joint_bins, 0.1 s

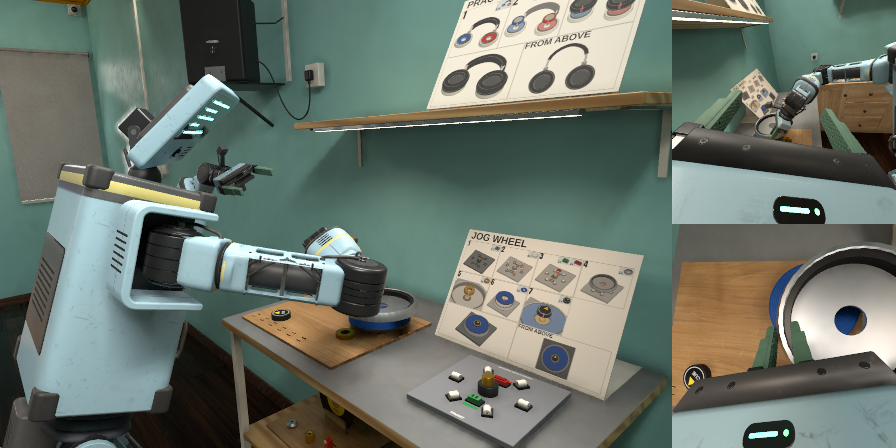R joints 93 41 -81 114 -134 72 60, 550 -130 106, 58 18 -80, 29 -96 -1, 19. L joints 75 52 -27 126 115 -46 142, 409 103 418, 19 -98 -7, -92 -15 -36, 110. Torso joints 459. Base. Camera -220 -1069 538, 60 78 -19, 78 -62 -5

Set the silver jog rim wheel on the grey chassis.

127 138 129 131 129 127 128 0 127 128 128 128 128 128 127 255 128 128 128 128
